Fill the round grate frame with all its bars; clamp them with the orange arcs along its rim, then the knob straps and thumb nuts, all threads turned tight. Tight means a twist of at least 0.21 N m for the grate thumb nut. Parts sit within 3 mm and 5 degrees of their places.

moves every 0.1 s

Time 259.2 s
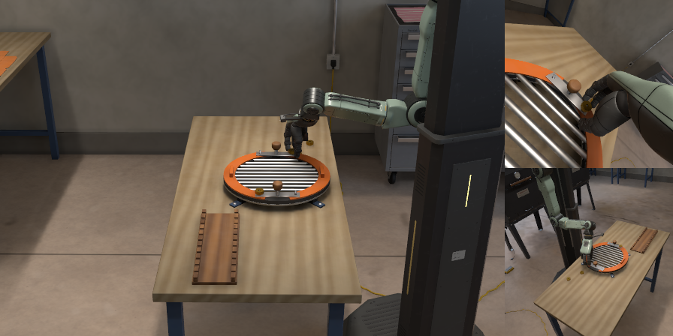C527 R537769811499600501480499598037t520532649i535594652m508584650r487549580e634718779

R498501514499497499500i495483498m500491498
R494500507500490500500i496486497m500502501
R495500502500484500500i497490498m500505502
R496500499500482500500i499492498m500505502
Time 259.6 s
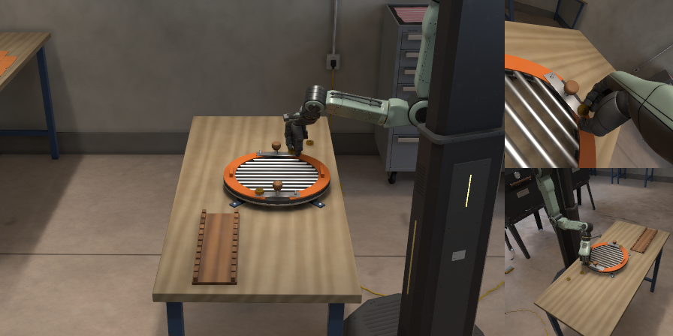C527 R536769815500600500468500595028t520532649i529580650m508578649r487549580e635718779

R497500498500482500500i500493498
R498500498500482500500m500501500
R498500499500482501500
R498500499500483501500i500495499
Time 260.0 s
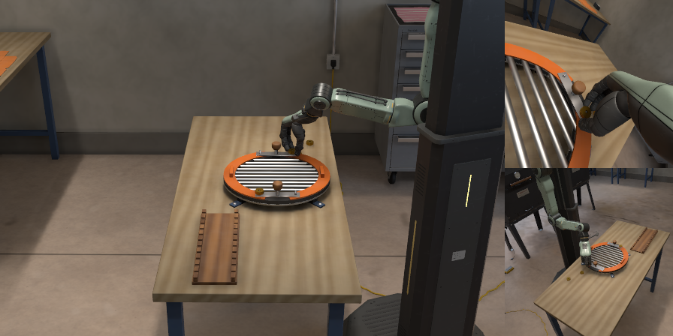C527 R534769814500600500444500583028t520532649i530578649m508580650r487549580e640718778

R499500499500486500500i501496499
R499500499500490500500i501498500
R500500500499494500500
Ri500501500
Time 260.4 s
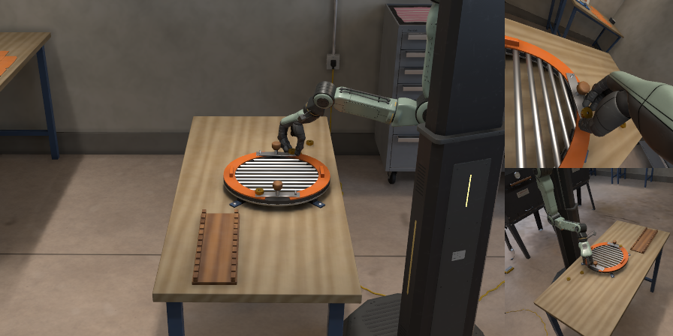C527 R534769814501600500431501573027t520532649i531576649m508580650r487549580e641718778

hold
R500500500i500502500
hold
Ri500503501
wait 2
R500500500501500501500t499505500i500497500m500496500
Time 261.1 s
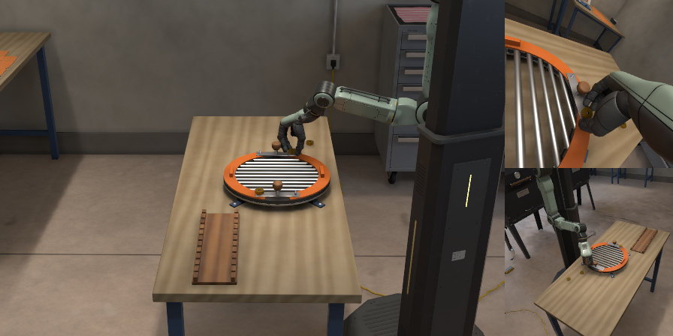C527 R534769814501600499431501572029t520532649i531580650m508580650r487549580e642718778

Rt499506500i500495500m500495500
R500500500t500506500i500495500m500495500
Rt500501500i500495500m500499500
Rt500506498i500498499m500497498
Rt502517495i499493498m500492497r500500497
